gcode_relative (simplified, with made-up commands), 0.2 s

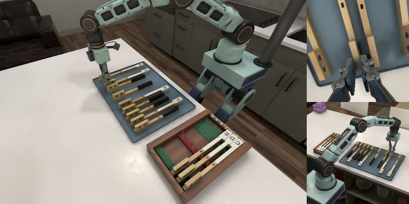R 646 -217 60, 0 0 -100, -5 100 0, 11. Base. Camera 770 459 562, -35 -60 -72, -86 51 -1

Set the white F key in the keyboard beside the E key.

G91 G1 X-0.2 Y2.6 Z24.7 A0.0 B0.0 C0.0 S0.0
